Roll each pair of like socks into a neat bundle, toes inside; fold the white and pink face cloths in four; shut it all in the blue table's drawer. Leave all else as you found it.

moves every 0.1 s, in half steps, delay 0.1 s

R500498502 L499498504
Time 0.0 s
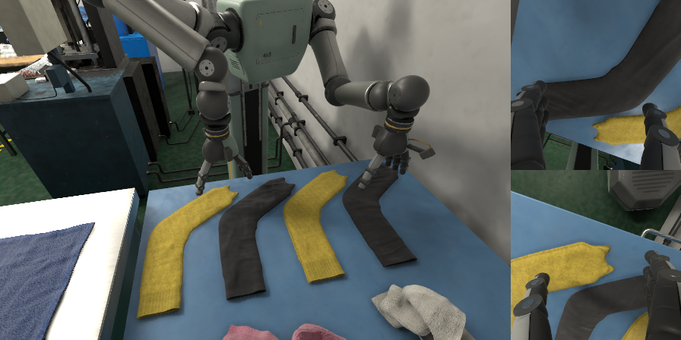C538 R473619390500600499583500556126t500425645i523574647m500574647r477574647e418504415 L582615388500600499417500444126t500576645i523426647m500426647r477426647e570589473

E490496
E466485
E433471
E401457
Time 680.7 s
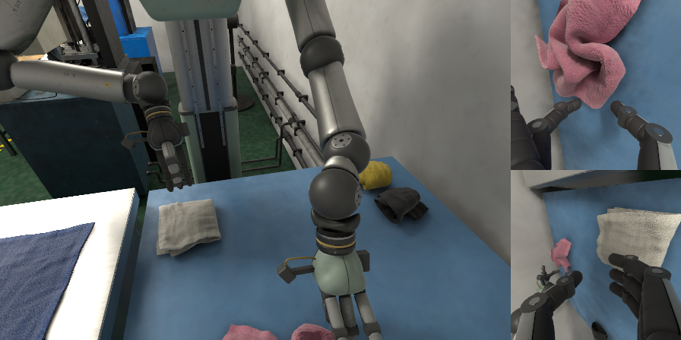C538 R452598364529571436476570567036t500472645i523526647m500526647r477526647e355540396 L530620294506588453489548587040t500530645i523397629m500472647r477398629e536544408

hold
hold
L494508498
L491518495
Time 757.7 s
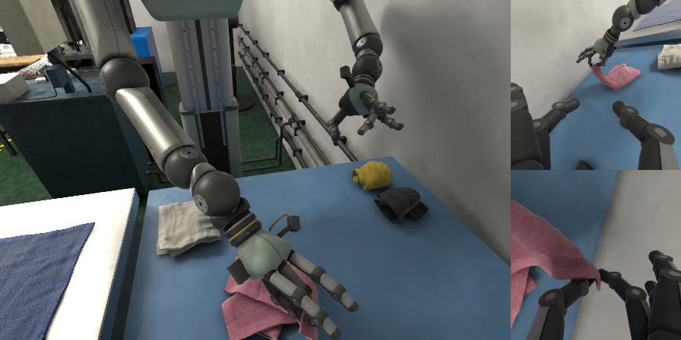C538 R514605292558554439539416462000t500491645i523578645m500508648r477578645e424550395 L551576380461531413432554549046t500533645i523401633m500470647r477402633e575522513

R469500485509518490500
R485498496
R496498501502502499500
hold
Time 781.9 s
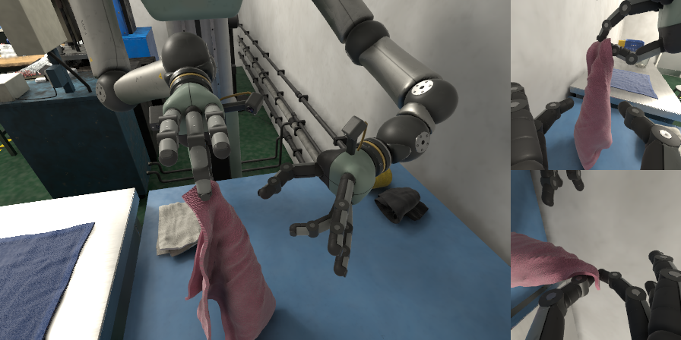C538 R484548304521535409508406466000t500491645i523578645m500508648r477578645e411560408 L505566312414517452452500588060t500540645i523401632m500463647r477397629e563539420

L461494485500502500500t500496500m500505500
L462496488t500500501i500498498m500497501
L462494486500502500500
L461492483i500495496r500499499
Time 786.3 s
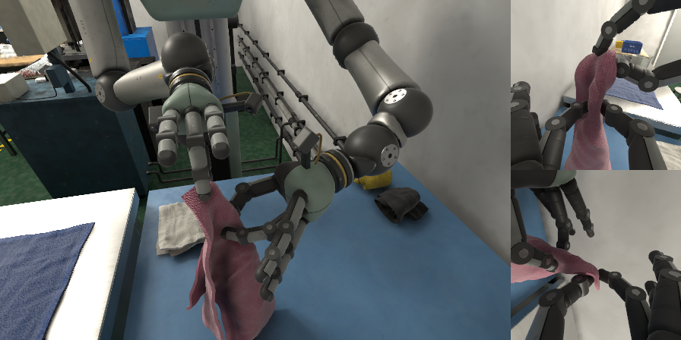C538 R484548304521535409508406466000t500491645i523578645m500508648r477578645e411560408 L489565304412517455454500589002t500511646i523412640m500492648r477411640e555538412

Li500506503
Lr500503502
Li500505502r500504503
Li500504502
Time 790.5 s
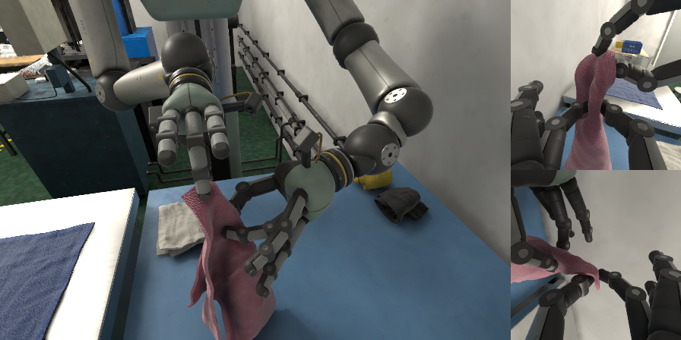C538 R484548304521535409508406466000t500491645i523578645m500508648r477578645e411560408 L489565304412517455454500589002t500511646i523422645m500492648r477416643e555538412

R496490501t500485499i500519488m500511497r500516491
R493490502t500478500m500521499r500519488
R489492501t500476501i500512491m500523500r500515489
R485494500t500484500i500509493m500517501r500511492
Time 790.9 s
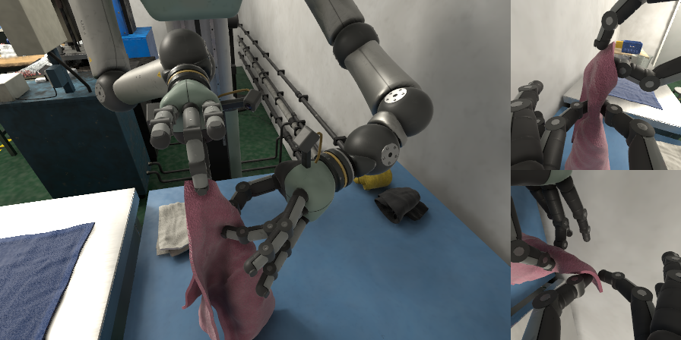C538 R483546304521535409508406466023t500479645i523595635m500519646r477594635e411560408 L489565304412517455454500589002t500511646i523422645m500492648r477416643e555538412

R475496500500496494500t500493500m500506500r500505496
R465496499501492488500t500499500i500504497r500502498
R452498500504490485500m500499500
R446500502505486481500r500501499
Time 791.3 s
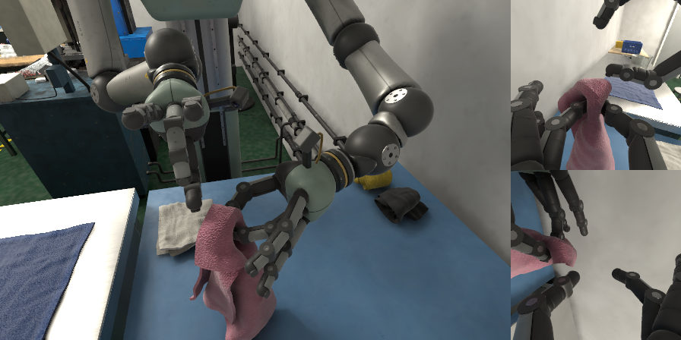C538 R478546303527534410504406466044t500468645i523602629m500530646r477602630e403563412 L489565304412517455454500589002t500511646i523422645m500492648r477416643e555538412

R448504507508482479500e438514543 L500494508501502498500
R457508513510478480500e441508534 L502490515
R460510516510476480500e457506528 L505486518500502500500
R459512520512474478500 L505486518
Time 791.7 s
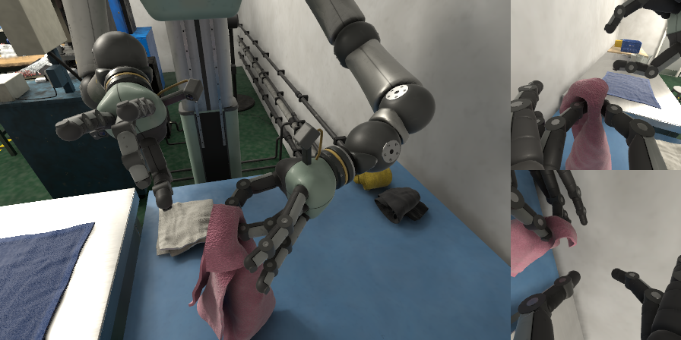C538 R468548304543535417495409460043t500469645i523603629m500529646r477603629e392565420 L490564306412518456455500589002t500511646i523422645m500492648r477416643e556538414

R461512521512474478500 L504486516500502500500
R460514518512474478500 L504488516500504500500
R460514516512474478500 L504488516
R462512517512474478500 L504486518
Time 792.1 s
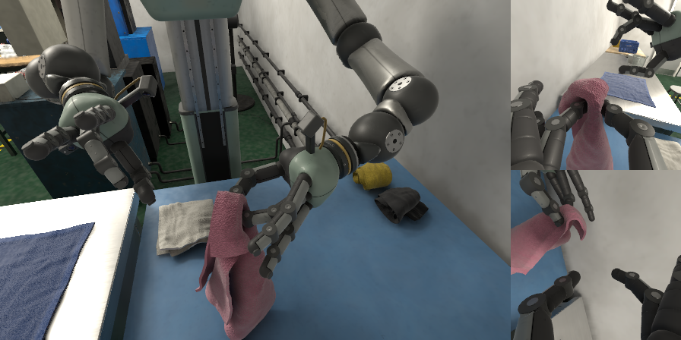C538 R459551308562533429490414450043t500469645i523603629m500529646r477603629e384564421 L491561309411518457457500590002t500511646i523422645m500492648r477417643e558538416

R468514520517476482500 L504482524500504500500
R475516524521478485500 L503476528
R481516524523478485500 L505474528499504502500e520494512
R483518524524478488500 L504476530499506502500e518494511
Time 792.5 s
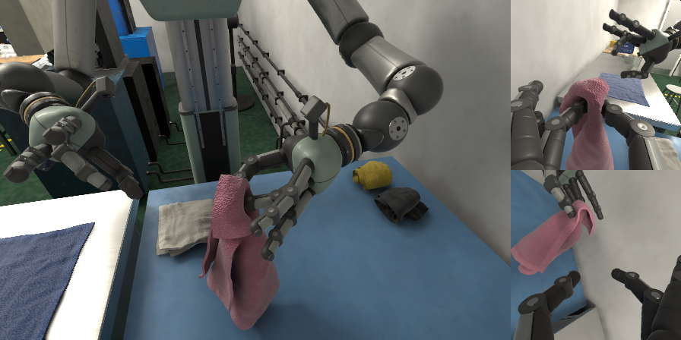C538 R453555313578532446488423437043t500469645i523603629m500529646r477603629e376561417 L492557314410518459458500591002t500511646i523422645m500492648r477417643e562539419

R482516522524478488500 L505474528500506500500
R481518524524478488500 L501474527500504500500
R481516524522480487500e470476471 L501474527500504500500
R483518524522480487500e460472471 L502474530500506500500
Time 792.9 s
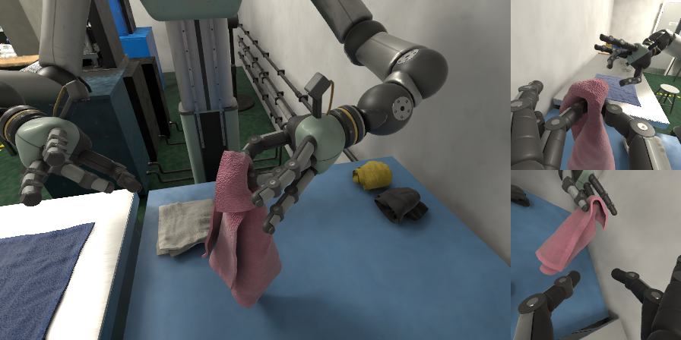C538 R449559318588533465493437423043t500469645i523603629m500529646r477603629e369557412 L493552319409517462462500592002t500511646i523422645m500492648r477417643e565539423

R483518524524478488500e457466468 L504474530
R481518524523478490500e462464465 L504476530500504500500
R485516525523478492500e467462462 L504474530500506500500
R493518525524480494500e474462458 L502474530499506502500
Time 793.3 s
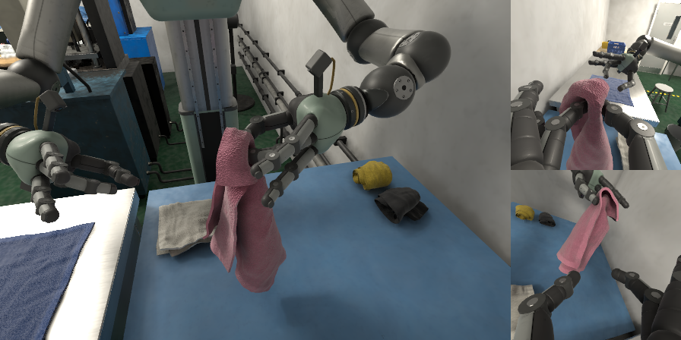C538 R445563323594529485501452412043t500469645i523603629m500529646r477603629e361550405 L494547325408518465465500594002t500512646i523422645m500492648r477417643e568538426

R500516525527480499500e482462454 L502476532499506502500
R501516525527480501500e489462449 L503478534500506500500
R503516526526480503500e495460449 L504478532500506500500
R503516526526480503500e504458447 L503478534
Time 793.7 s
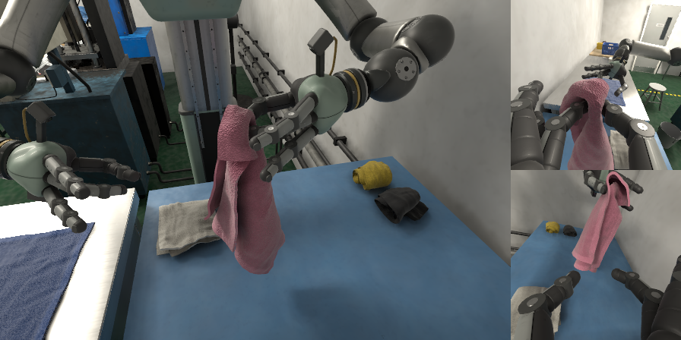C538 R445567329595529505514470406043t500469645i523603629m500529646r477603629e357542396 L494542332407517469468499595002t500512646i523422645m500492647r477417643e571538429

R505516526526480503500e511460443 L501478534500506500500
R505516528527478501500e514454440 L501476534
R505516526527478501500e517444436 L504476532498506501500m500538475
R504514524524480502500e519442437 L504480532500506500500
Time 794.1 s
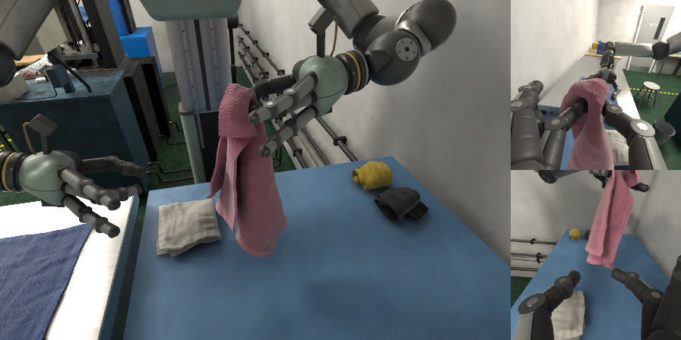C538 R446571334593527525529490405043t500469645i523603629m500529646r477603629e359532384 L495538338406518472471500596002t500512646i523422645m500493647r477417643e573537433

R500508516515488504500e516460457 L502486521500504500500
hold
R500500506
R500500506500500500500
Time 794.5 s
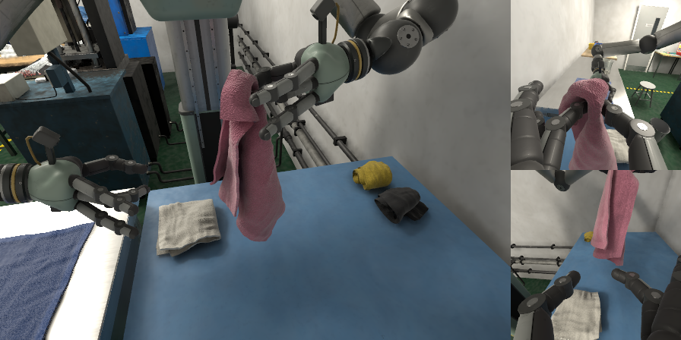C538 R446572336590526534536500407043t500469645i523603629m500529646r477603629e361527379 L495536342405517474474500597002t500512646i523422645m500493647r477417643e574537434

hold
L499498502
R503498505 L501498502
R505498505
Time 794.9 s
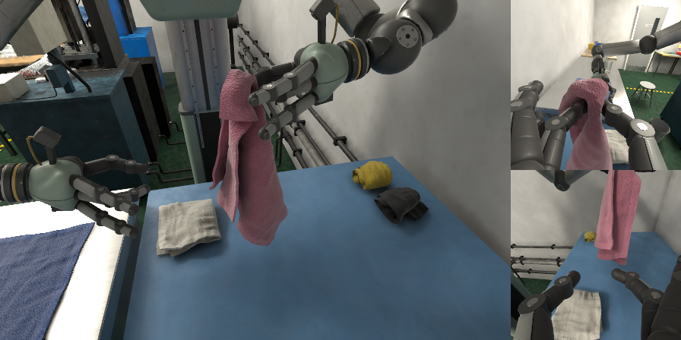C538 R446572337590526535536500407043t500469645i523603629m500529646r477603629e361528380 L495536342405517474474500597002t500512646i523422645m500493647r477417643e574537434

L501498502
hold
hold
hold
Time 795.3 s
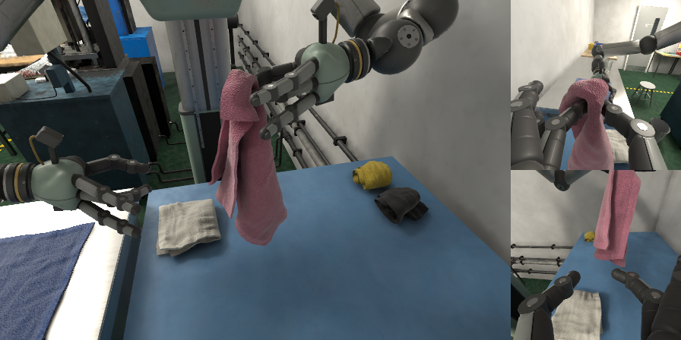C538 R446572337590526535536500407043t500469645i523603629m500529646r477603629e361528380 L495536342405517474474500597002t500512646i523422645m500493647r477417643e574537434

hold
hold
hold
hold
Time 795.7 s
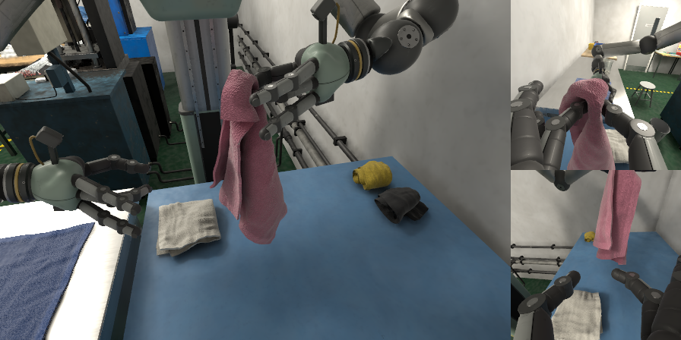C538 R446572337590526535536500407043t500469645i523603629m500529646r477603629e361528380 L495536342405517474474500597002t500512646i523422645m500493647r477417643e574537434

hold
hold
hold
hold
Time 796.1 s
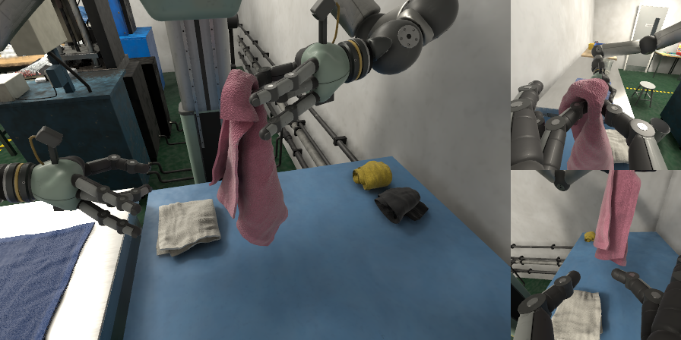C538 R446572337590526535536500407043t500469645i523603629m500529646r477603629e361528380 L495536342405517474474500597002t500512646i523422645m500493647r477417643e574537434

hold
hold
hold
hold
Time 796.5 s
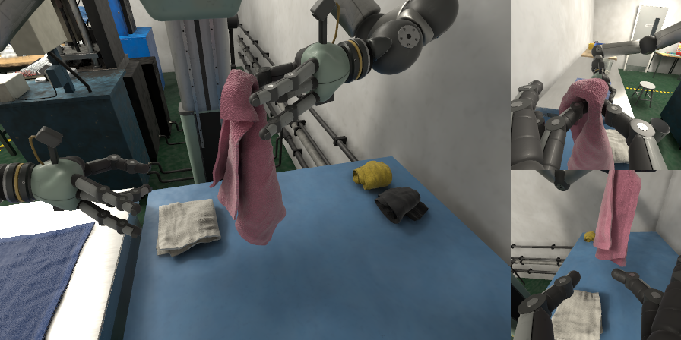C538 R446572337590526535536500407043t500469645i523603629m500529646r477603629e361528380 L495536342405517474474500597002t500512646i523422645m500493647r477417643e574537434

hold
hold
hold
hold
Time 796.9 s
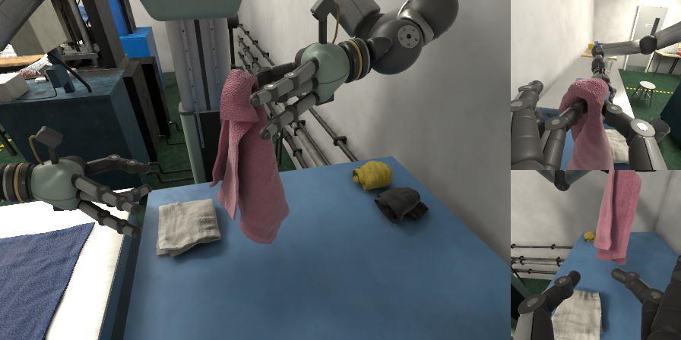C538 R446572337590526535536500407043t500469645i523603629m500529646r477603629e361528380 L495536342405517474474500597002t500512646i523422645m500493647r477417643e574537434

hold
hold
hold
hold
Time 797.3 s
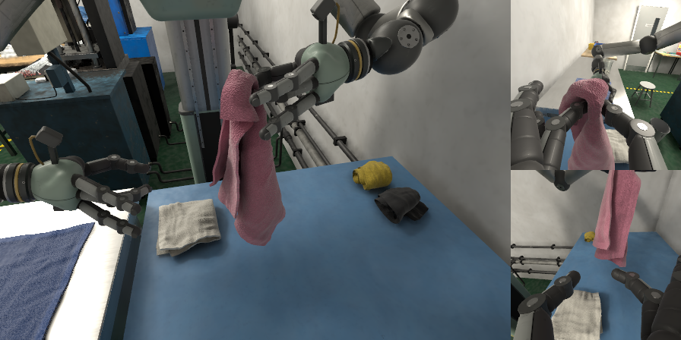C538 R446572337590526535536500407043t500469645i523603629m500529646r477603629e361528380 L495536342405517474474500597002t500512646i523422645m500493647r477417643e574537434

hold
hold
hold
hold
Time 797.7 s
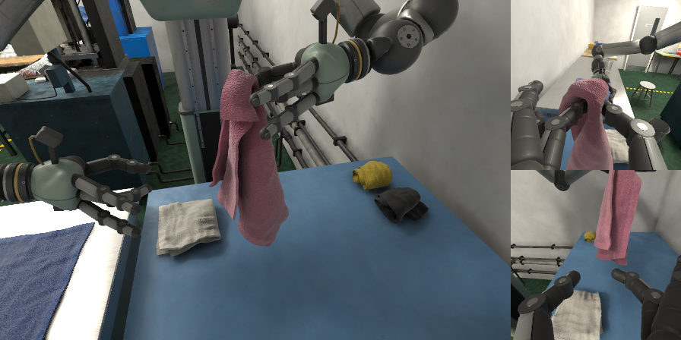C538 R446572337590526535536500407043t500469645i523603629m500529646r477603629e361528380 L495536342405517474474500597002t500512646i523422645m500493647r477417643e574537434

hold
hold
hold
hold
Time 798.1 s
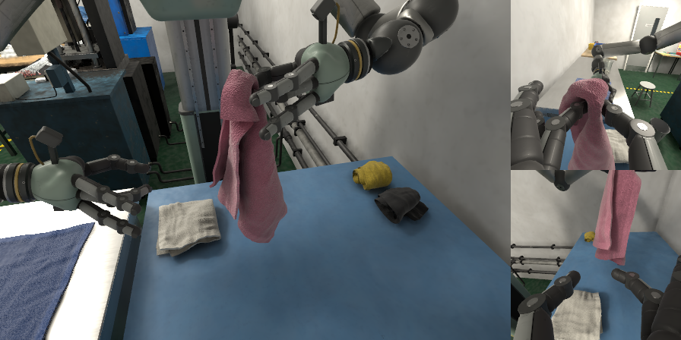C538 R446572337590526535536500407043t500469645i523603629m500529646r477603629e361528380 L495536342405517474474500597002t500512646i523422645m500493647r477417643e574537434

hold
hold
hold
hold
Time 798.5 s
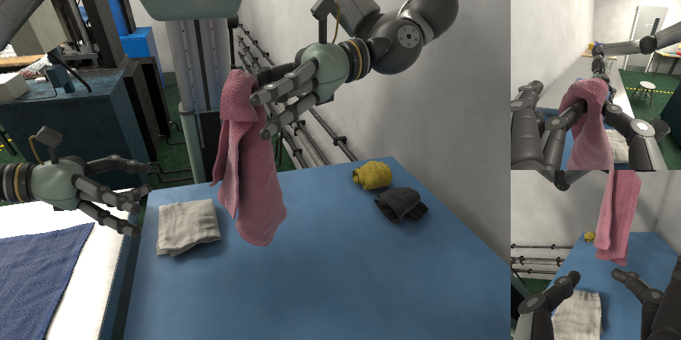C538 R446572337590526535536500407043t500469645i523603629m500529646r477603629e361528380 L495536342405517474474500597002t500512646i523422645m500493647r477417643e574537434

hold
R516502502499492496500t500503500m500497500
R531506500500484492500t500505500m500495500
R536506495500482492500t500505500
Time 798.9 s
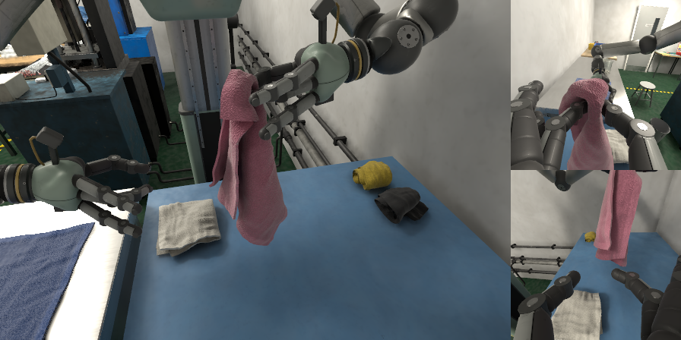C538 R448573337589524538540499408040t500470645i523603629m500528646r477603629e367524374 L495535342405517474474500597002t500512646i523422645m500493647r477417643e574537434

R532506496498486493500t500505500m500495500e579448439
R532506498498486493500t500503499m500496499r500499501e579452453
R529506502498486493500t500510497i500498502m500485495r500497503
R527504499498484493500t500502500i500500499m500499500r500500501
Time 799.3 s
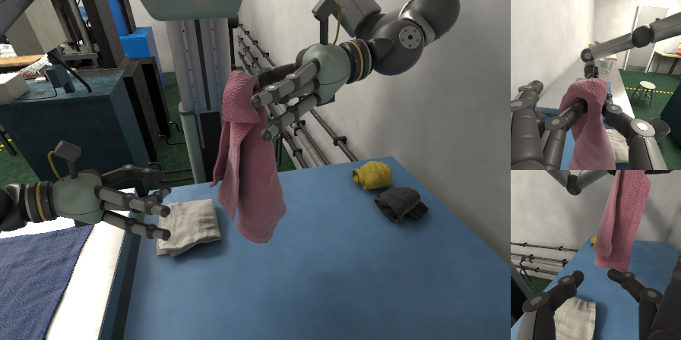C538 R455575335586519548549495413030t500475645i523602629m500523646r477602629e384514363 L495536341405517474474500597002t500512646i523422645m500493647r477417643e574537434

R531506500500482492500t500506499i500499501m500492498r500498502
R534506499500482492500t500497502i500501499m500506503r500501499
R534508499498482491500t500498501i500503497r500501499
R534510499498482491500t500497501i500502498r500504497
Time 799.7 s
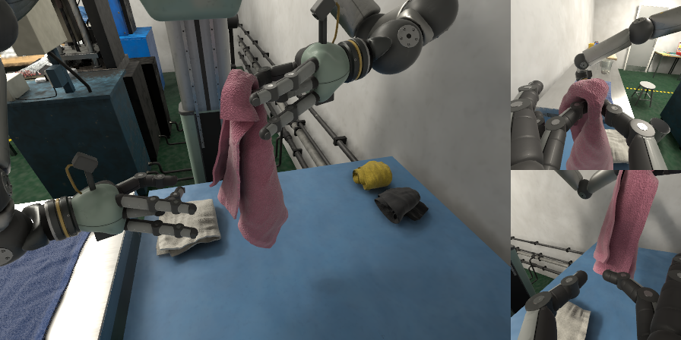C538 R462576334580515558560491420021t500479644i523601631m500518645r477600632e399514361 L495536342405517474474500597002t500512646i523422645m500493647r477417643e574537434

R536508497499482489500i500502498e580550528
R531506500498484491500i500503497m500501500r500502498
hold
R502500509
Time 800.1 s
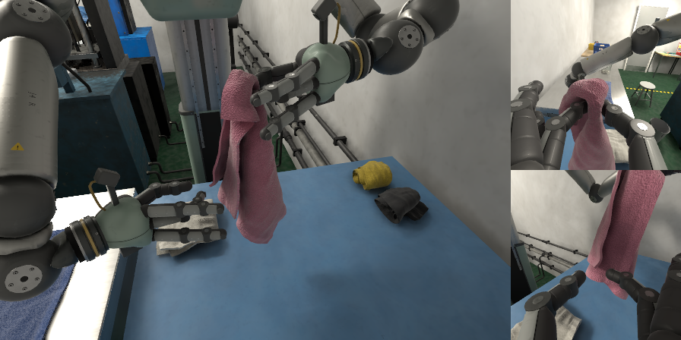C538 R469578332572511568569486429027t500477645i523600631m500522647r477603629e414522367 L496536342405517474474500597002t500512646i523422645m500493647r477417643e574537434

hold
hold
hold
hold
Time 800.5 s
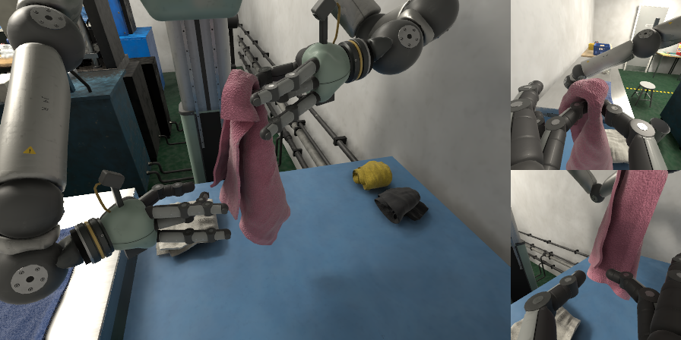C538 R469578332573511568569486429027t500477645i523600631m500522647r477603629e413522367 L495536342405517474474500597002t500512646i523422645m500493647r477417643e574537434

hold
hold
hold
hold
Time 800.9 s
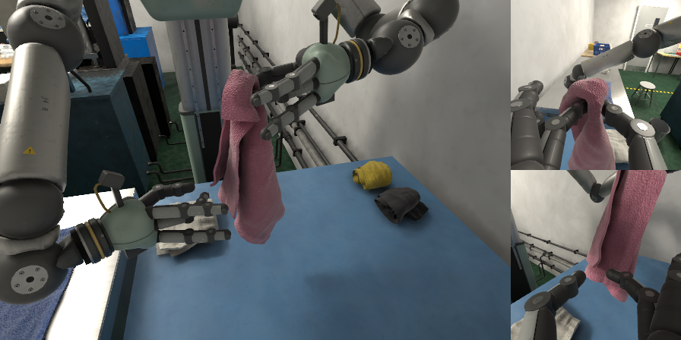C538 R469578332573511568568486428027t500477645i523600631m500522647r477603629e413522367 L496536342405517474474500597002t500512646i523422645m500493647r477417643e574537434

hold
hold
hold
hold
